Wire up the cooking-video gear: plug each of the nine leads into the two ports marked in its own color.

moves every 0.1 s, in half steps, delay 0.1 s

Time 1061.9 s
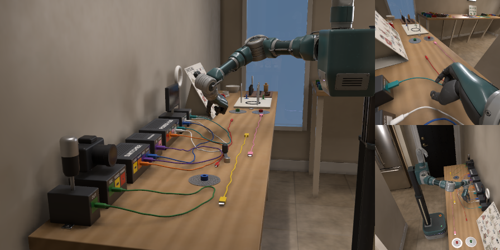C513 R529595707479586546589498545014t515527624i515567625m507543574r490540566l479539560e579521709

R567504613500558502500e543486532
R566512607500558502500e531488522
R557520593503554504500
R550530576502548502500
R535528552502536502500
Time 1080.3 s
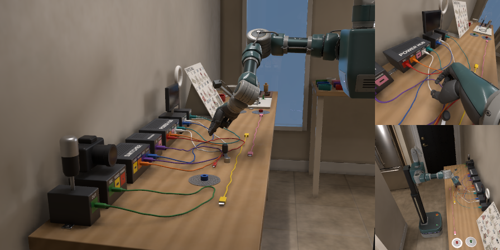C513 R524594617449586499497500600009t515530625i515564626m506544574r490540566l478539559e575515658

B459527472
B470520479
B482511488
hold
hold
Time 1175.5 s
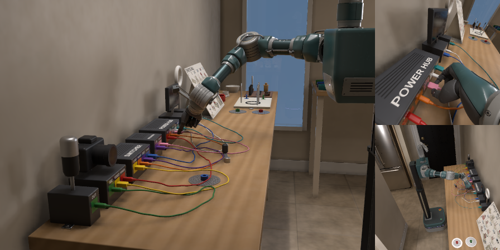C513 R491601652455589510515496599005t515533624i516561625m507545562r490543556l478542551e564518665

Rt504527488i505472487
Rt504530486i506469484
Rt505533484i507466482
R495500495500504500500
R490502490500508500500
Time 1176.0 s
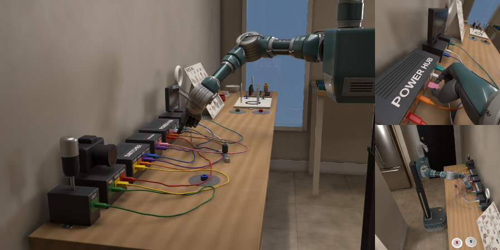C513 R491601652455589511515496599004t516535623i516561625m507545562r490543556l478542551e563518665

R486502493500510500500
R488500500500508502500
hold
R490500500
R489500496
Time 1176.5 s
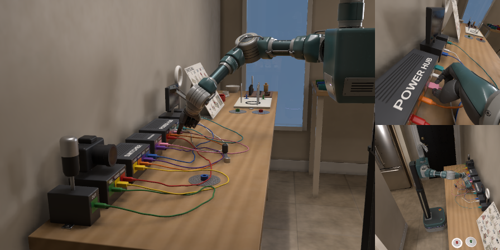C513 R490602652456589514522496598003t513535623i516561625m507545562r490543556l478542551e561519663

hold
hold
hold
R489500494500504500500t509533484i508465481
R485500495500508500500t509534483i508464480
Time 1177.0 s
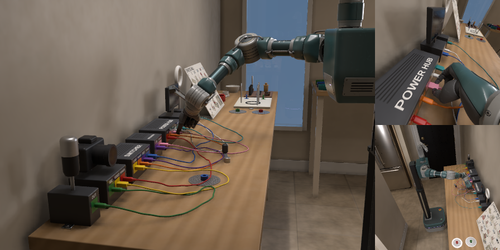C513 R489602652456589514522496597003t513535623i515561625m507545562r490543556l478542551e561520662

R483500495500508502500t509534482
R483500497498506502500
R483500497498504502500t506535482
hold
hold
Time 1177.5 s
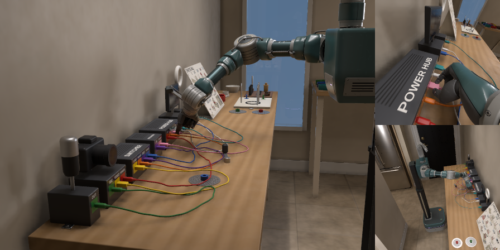C513 R488602652458589516528496596003t512536623i515561625m507545562r490543556l478542551e559521660

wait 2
R489500498t504518493i503480492
R492498500t501500500i500499500
R496498499t500499500i500501500
R500498500t501498500i500501500
R506498499t501498500i500501500
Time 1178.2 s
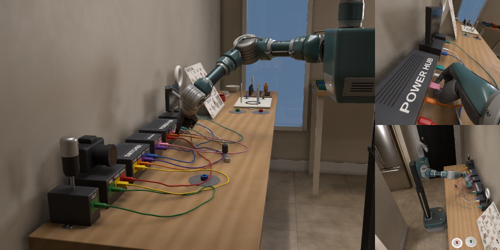C513 R487602652457589516528496596005t510535623i515564626m507545562r490543556l478542551e559521660

R510494498t501497500i500501500
R511492496t502491501i500506500m500499504r500498504l500499503
R511488496t503492501m500498507r500499504
R519480494i500503500m500499509r500498507l501498506
R531470492t502497501m499499507l500499503
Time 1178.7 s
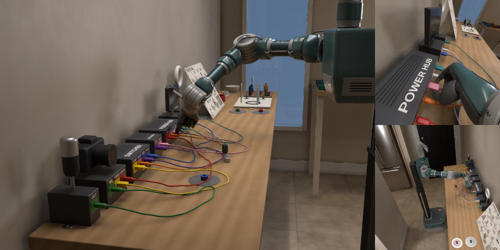C513 R489601652457589516528496596015t512527623i515569625m507544566r490541559l478541553e560520661

R550460486500498502500m499501505r500500504l500500503
R566454483501498504500m500500502r500500502l500500502
R585452477499496504500t501500500m500501502r500500502e536464536
R595454475499496504500r500500502e543468540
R601454474499496504500r500500502l501500501e544472538
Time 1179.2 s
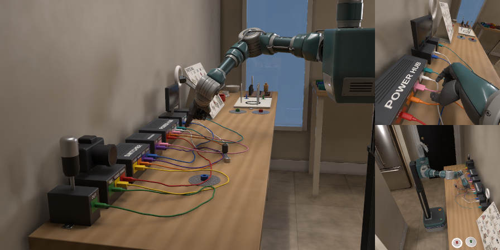C513 R502591649455588515526497596018t514524624i515570625m506543573r490541564l478540558e567513669

R601456474499496504500
R591458476499496504500r500499501
R579464478l500499501
R558476482498498502500
R538484486
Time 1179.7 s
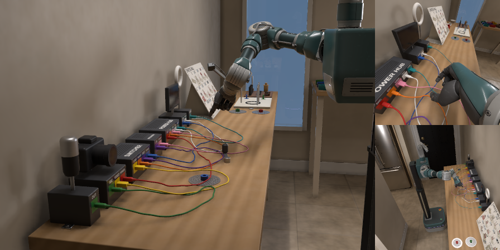C513 R525580643450586512523499597018t515524624i515570625m506544574r490540566l479540559e577507677

hold
R507496496
hold
hold
R502500498
B499503503
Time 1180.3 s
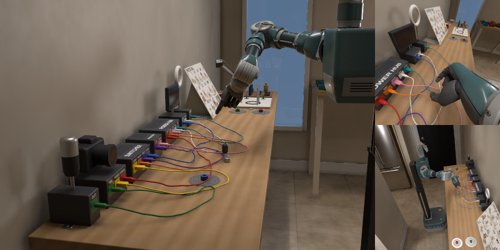C513 R530578642450586511522500598018t515524624i515570625m506544574r490540566l478539560e579507678

B497513510
B495529522
B492544534
B489555543
B487562548
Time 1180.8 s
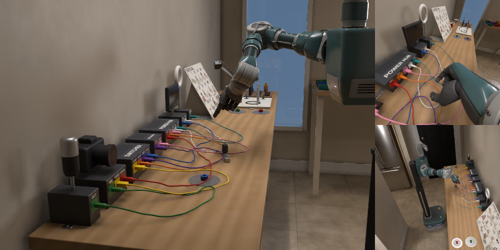C513 R525578622449586508515500599018t515524624i515570625m506544574r490540566l478539560e573507665

B486564549
B487561547
B488553542
B491542534
B494529524
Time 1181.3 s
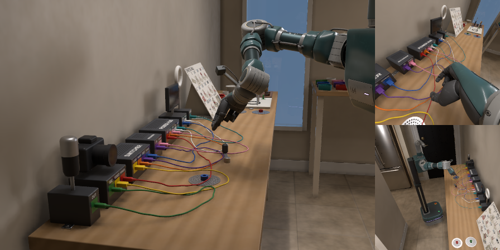C513 R522578572449586500500500600018t515524624i515570625m506544574r490540566l478539560e562507623

B497514512
hold
hold
hold
hold
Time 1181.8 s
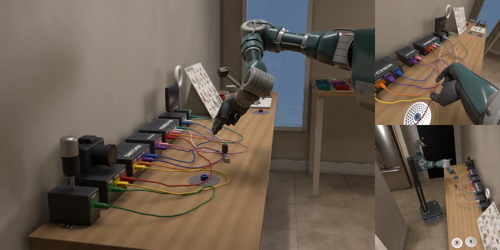C513 R522579565449586498497500600018t515524624i515570625m506544574r490540566l478539560e560507612

hold
hold
hold
hold
hold
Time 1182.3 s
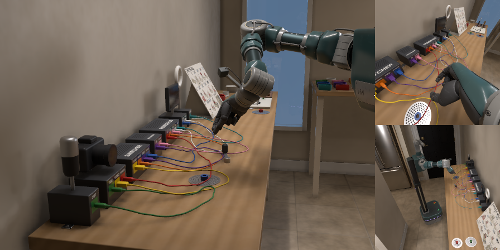C513 R522578564449586498496500600018t515524624i515570625m506544574r490540566l478539560e560507611

hold
R492504500500504502500i500499500
R478510502500508502500t501508498i501492498m500500499r500500499l501500499
R454520505500514502500t500502500i500497500m500500501l501500500
R434526509501518504500t501507499i501492499m500500499
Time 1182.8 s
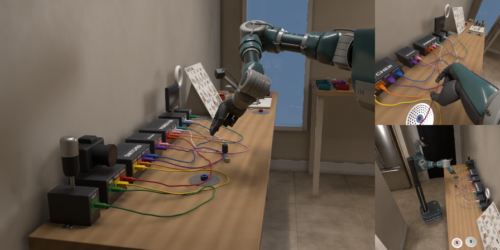C513 R519580564448585500500500600013t515527624i516566625m506544573r490540566l479539559e559508611

R415536513501522504500t501515496i502485496m500500497r500500497l500501498
R405540515501524504500t499498501i499502501m500500501r500501500l500500501
R399542516501524506500t499494501i499507501m500500502r500500501l500500501
R399542516501522506500m500500502
R407538514501522506500t500496501
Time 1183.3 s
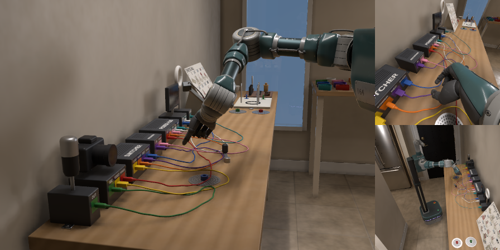C513 R495590568446584511520500598011t515529624i515565625m506544574r490540566l479539560e552514602

R421532512501520506500
R444522507501516504500
R466514505501512504500
R486506501
hold
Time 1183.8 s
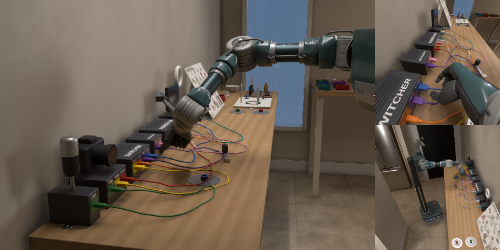C513 R479597571446582520534500594014t515527625i515567625m506544574r490540566l479539560e546521591

R502498500500500500500
hold
hold
R494502501
R489508504
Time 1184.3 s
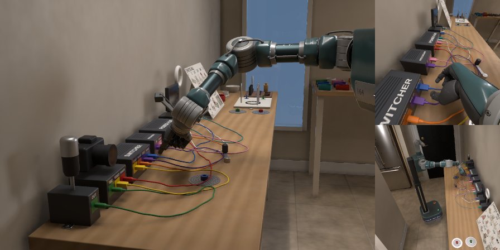C513 R479597571446582520534500594014t515527625i515567625m506544574r490540566l479539560e546521590

R485518507
R487522505
R492520502
R498514498
hold
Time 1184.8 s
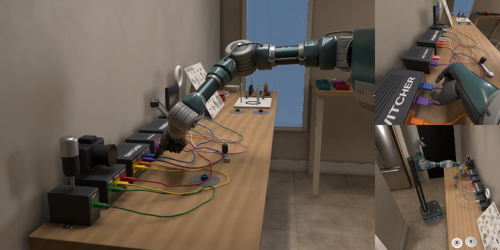C513 R475601573446582520534500594014t515527625i515567625m506544574r490540566l479539560e546524588

hold
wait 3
R502500500t500507500i500496500
hold
R502502498
R502500498t500505500i500496500
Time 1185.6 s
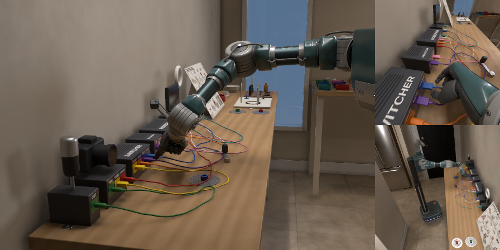C513 R475602573446582520534500594008t515531625i516564625m506544574r490540566l479539560e545525588

Rt500505500i500496500
Ri500496500
R502498500i500496500
R500498500i500496500
R492498500t501508497i501494498r500500499l500500499
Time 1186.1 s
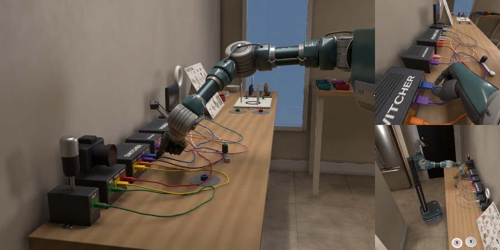C513 R475603573446582520534500594000t515537625i516559625m506544574r490540566l479539560e545525587

R484496499t502517494i502486495m500500497r500500497l500500497
R480496500t503512496i502491497l501500497
R478496500t504514495i502487495m500500497r500500497
Rt505517494i503483493m500500497r500500497l501501497
R480498504t505516494m500500497
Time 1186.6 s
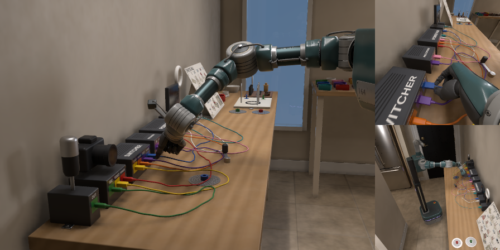C513 R474602573447582520534499594000t511542623i516558625m506544571r490540563l479539557e545526585

Rt505515495i503483494m500500497r500500497
Rt505513495i503484494m500500497r500500497l500500498
Rt505512496i502486495m500500497l500500498
R482498504t505509496i502488495m500500499
R486498503t504498499i501497498m500500502r500500502l500500502
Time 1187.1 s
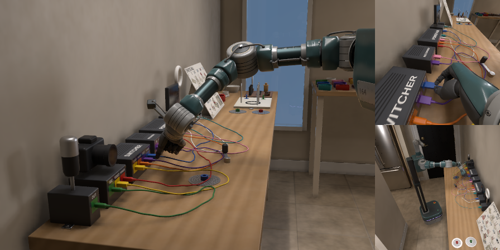C513 R474602573447583520535499594000t511543623i516558625m507544566r490540559l479540553e545526585

R490498502t504486501i500507500m500498504r500500504l500499506
R496496501t503482502i499511501m500498505
R504490499t504480502i499512501m500499504
R514480499t502488501i499511501r500500502
R531468494t501495500i500507500m500501502r500500502l501500501e506470519
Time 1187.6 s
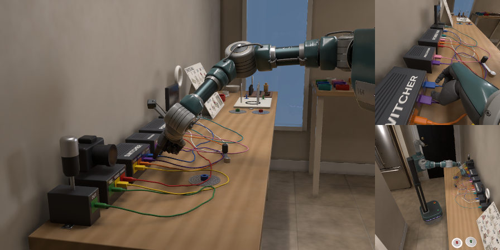C513 R474602573446582520534500594015t515526624i515568625m507542572r490540563l478539559e545525586

R550458486500496500500i500501500r500500502
R567450480500494498500t500502500i500498500m500501502r500500502
R582446480499492496500i500497500
R593446477497492495500r500501501
R601446476498492492500
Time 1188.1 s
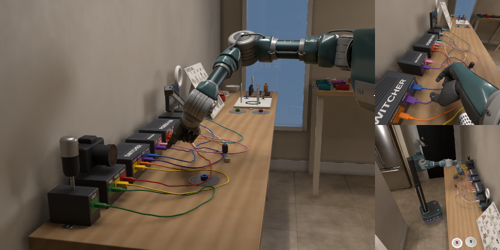C513 R489590570446583517530500595018t515524624i515570625m507543574r490539566l479539560e548516594

R599450476498492492500
R587454477499492494500
R570464482499494496500
R548474486500496498500e507482507
R529486492500498498500e504478501
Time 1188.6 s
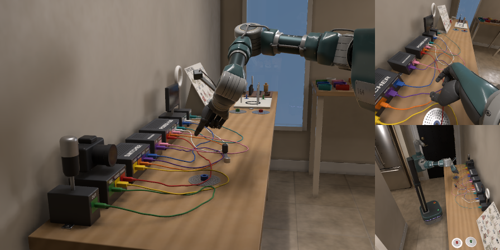C513 R510579565449585512523500597018t515524624i515570625m507544574r490540566l479539560e553510603

R513494495
hold
hold
R490506500t500502500i500497500
R476514503500502502500t500504499i501495499m499500500
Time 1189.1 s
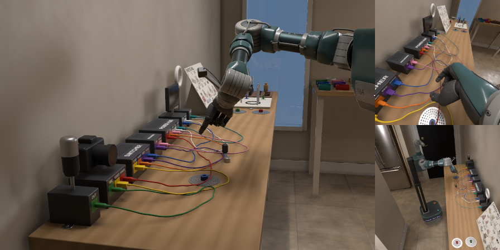C513 R512578564450586512523500597018t515524624i515570625m507544574r490540566l479539560e554507603

R453528509501506504500t501515496i502485496m500500497r500500498l500500498
R435538513501508504500t500501500i500498500m499500500r499500500l499500500
R414550517503510505500t501509498i501491498m500500499r500500499l500500499
R404556519503510505500t499493502i499507502m500500502r500500501l500500501
R406554521501508506500m500500501r500500501
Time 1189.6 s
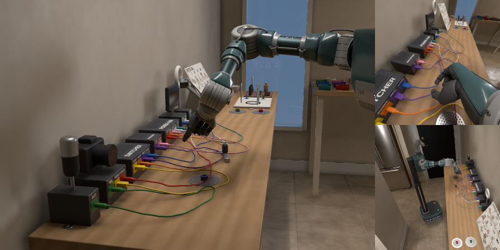C513 R496588568448584516529500596004t516533623i516560624m506543573r490540565l478539559e551512599

R420544518501508506500t499493502
R442528514501506506500
R463516507
R484506503
hold
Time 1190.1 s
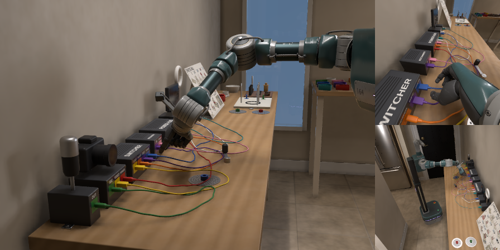C513 R479597571446582519534500594014t515526624i516566625m506544574r490540566l478539559e546519590

R502498498
R502498498
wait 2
R496504503
R491510506
R487518509
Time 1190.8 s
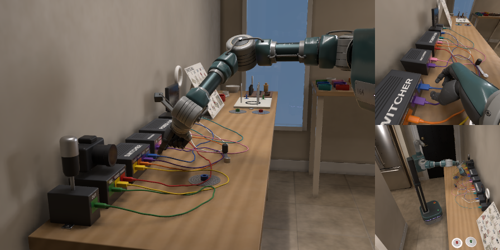C513 R478597572446582519534500594014t515526624i516566625m506544574r490540566l478539559e546520589

R487522507
R493520504
R498514500
hold
hold
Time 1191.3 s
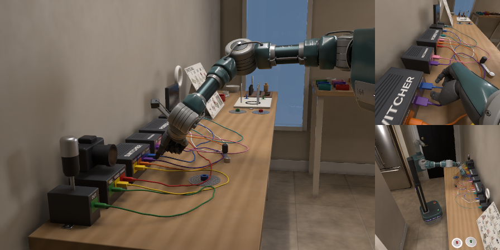C513 R476602573446582519533500594014t515526624i516566625m506544574r490540566l478539559e545523588

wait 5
R500498498t500506500i500496500
hold
Rt500506500
Rt500505500i500496500
Rt500505500i500496500
